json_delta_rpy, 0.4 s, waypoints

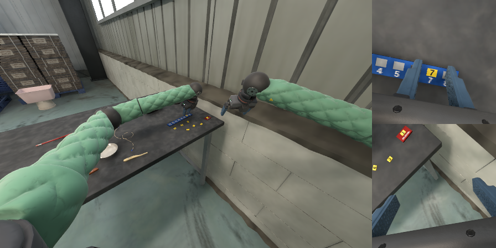R 762 -79 163, 47 17 -87, 34 -94 0, 110. L 929 220 31, 20 32 -92, 85 -53 0, 36. Camera 150 22 488, 79 20 -57, 25 -97 0

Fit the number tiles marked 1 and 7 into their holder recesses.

{"right": {"position": {"x": -0.1, "y": 0.1, "z": 0.0}}, "left": {"position": {"x": -15.6, "y": -4.2, "z": 66.0}, "rotation": {"roll": 2.7, "pitch": -1.5, "yaw": -9.4}, "grip": 0.77}}
